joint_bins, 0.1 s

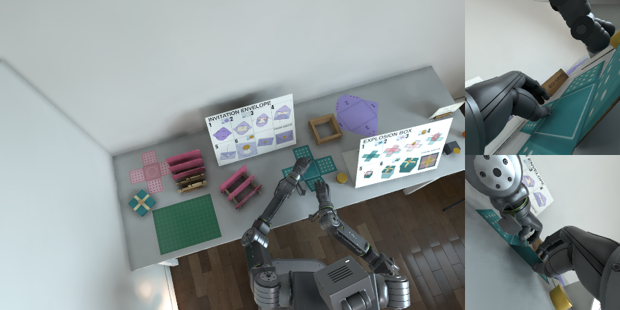R joints 13 21 -47 112 -38 -55 50, 528 -57 43, 66 -7 -75, 74 22 63, 10, tips 13 25 104, 20 49 105, 5 48 106, -9 33 56, -18 33 50. L joints 34 12 -45 69 30 -5 1, 655 -23 19, 58 -41 -70, -58 40 -71, 10, tips 12 -29 104, 19 -52 106, 5 -51 105, -8 -34 56, -18 -33 50. Torso joints 673. Base. Camera 106 270 1556, 36 5 -93, 1 -100 -5

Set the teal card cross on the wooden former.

127 129 128 129 128 128 128 6 128 129 128 128 127 128 128 127 128 128 128 128 128 128 128 128 128 128 128 128 128 128 103 128 128 128 128 128 128 128 128 128 128 128 128 128 128 128 128 128 128 128
